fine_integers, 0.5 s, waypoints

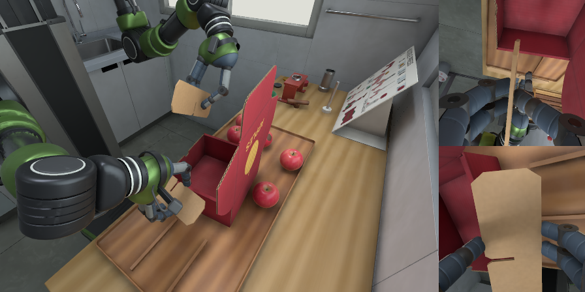R 582 -157 145, 4 39 -92, -20 -90 -39, 54, tips 0 -35 145, 12 36 147, -12 36 147. L 551 14 282, -6 -59 -81, 100 1 -9, 0, tips 0 8 145, 12 -7 146, -12 -6 146. Base. Camera 787 -344 528, -35 66 -67, 88 47 1
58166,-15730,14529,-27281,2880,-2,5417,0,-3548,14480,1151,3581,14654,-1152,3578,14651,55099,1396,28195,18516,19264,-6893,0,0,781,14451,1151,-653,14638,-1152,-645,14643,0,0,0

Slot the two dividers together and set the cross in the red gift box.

57365,-10773,19041,-23342,616,57,3926,0,-1642,14028,1151,1836,14357,-1151,1825,14350,55201,1509,28457,18938,18931,-6883,0,0,-878,13584,1151,798,13951,-1152,940,13853,2,-1,-1
